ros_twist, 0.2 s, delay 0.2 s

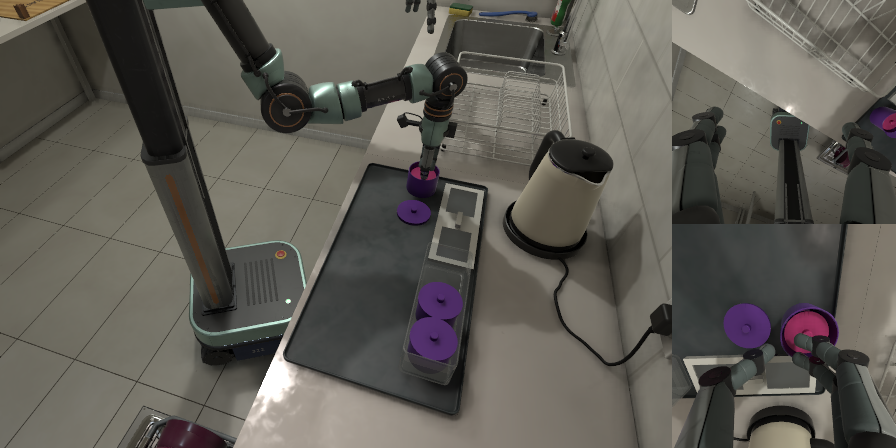R 516 -309 96, 0 0 -100, 49 87 0, 19, tips 0 -19 146, 12 19 147, -12 17 146. L 619 90 291, 0 0 -100, 0 -100 0, 126, tips 0 75 145, 12 -74 147, -12 -74 147. Base. Camera 147 -1021 726, 14 67 -73, 98 -21 0

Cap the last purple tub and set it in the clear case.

right_twist: {linear: {x: -0.046, y: -0.080, z: -0.058}, angular: {x: -0.01, y: -0.04, z: -0.04}}
right_gripper: {position: 0.020}
right_thumb: {thumb_x: 0.000, thumb_y: 0.000, thumb_z: 0.000}
right_index: {index_x: 0.000, index_y: 0.000, index_z: 0.000}
right_middle: {middle_x: 0.000, middle_y: 0.000, middle_z: 0.000}
left_twist: {linear: {x: -0.001, y: -0.002, z: 0.000}, angular: {x: 0.00, y: 0.00, z: 0.00}}
left_gripper: {position: 0.126}
left_thumb: {thumb_x: 0.000, thumb_y: 0.000, thumb_z: 0.000}
left_index: {index_x: 0.000, index_y: 0.000, index_z: 0.000}
left_middle: {middle_x: 0.000, middle_y: 0.000, middle_z: 0.000}
cmd_vel: {linear: {x: 0.000, y: 0.000}, angular: {z: 0.00}}
